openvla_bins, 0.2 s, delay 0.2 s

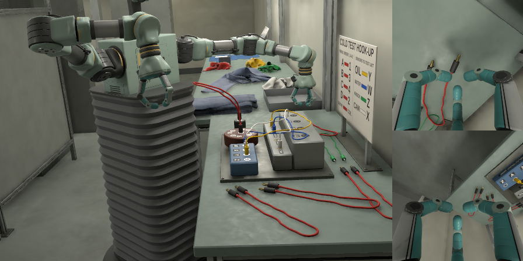R -98 -69 1212, 22 97 8, 97 -23 5, 22, tips 0 -19 133, 17 10 133, -17 9 133. L 515 -118 1946, 8 95 30, 59 -28 76, 25, tips 0 21 132, 17 -10 132, -17 -10 132. Base. Camera 561, -8 -95 -29

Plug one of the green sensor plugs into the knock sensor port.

128 128 128 128 128 128 41 128 128 128 128 128 128 128 128 128 121 95 111 126 134 128 46 128 128 128 128 128 128 128 128 128 128 128 128
